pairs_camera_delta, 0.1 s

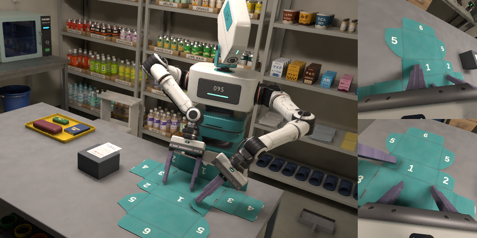R -2 237 1291, -25 95 -19, -95 -20 25, 95. L 70 274 1186, -72 69 8, -67 -72 16, 0. Base. Camera 718, 9 -92 -37

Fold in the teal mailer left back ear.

R: position x=-2 y=+13 z=+5 rotation rx=+1.0 ry=-0.2 rz=-0.3 grip=+1 | L: position x=-2 y=+3 z=+0 rotation rx=+0.1 ry=+0.0 rz=-0.3 | base forward=+0 left=+0 turn_left=+0.0
